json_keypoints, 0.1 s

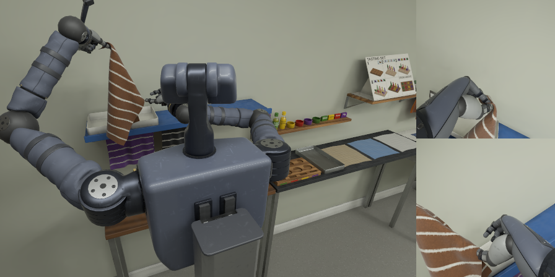R 593 22 1490, 64 75 -15, 75 -58 31, 17, tips 15 24 125, 15 69 125, 7 44 74, -10 40 66, -22 39 59. L 618 165 1701, 56 -67 -48, -81 -56 -15, 0, tips 14 -41 125, 17 -52 126, 6 -45 63, -11 -43 56, -22 -42 51. Base. Camera -455 174 1816, 83 -32 -45, -37 -93 -1
{"right": {"points": [516.0, -67.7, 1508.3, 579.0, 33.4, 1484.6, 607.2, 11.6, 1496.1], "thumb": [15.1, 24.1, 124.6], "index": [15.1, 69.2, 125.3], "middle": [6.6, 44.0, 74.1], "ring": [-9.7, 40.0, 66.1], "little": [-21.5, 38.7, 59.4]}, "left": {"points": [551.5, 245.6, 1758.8, 610.1, 159.0, 1699.1, 626.4, 170.2, 1702.1], "thumb": [14.2, -40.7, 124.6], "index": [16.5, -51.6, 125.7], "middle": [6.3, -45.0, 62.5], "ring": [-10.5, -43.1, 55.8], "little": [-21.9, -41.7, 51.1]}, "base": [0.0, 0.0, 0.000]}

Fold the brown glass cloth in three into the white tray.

{"right": {"points": [516.0, -67.6, 1508.4, 579.0, 33.4, 1484.7, 607.1, 11.7, 1496.1], "thumb": [14.9, 23.8, 124.7], "index": [14.7, 69.1, 125.3], "middle": [6.5, 43.9, 73.7], "ring": [-9.8, 40.0, 65.5], "little": [-21.3, 38.7, 59.5]}, "left": {"points": [551.5, 245.6, 1758.9, 610.1, 159.0, 1699.2, 626.3, 170.2, 1702.2], "thumb": [15.7, -50.7, 121.6], "index": [18.3, -41.3, 122.0], "middle": [6.3, -44.8, 63.2], "ring": [-10.7, -43.4, 55.6], "little": [-21.5, -41.7, 51.2]}, "base": [0.0, 0.0, -0.001]}
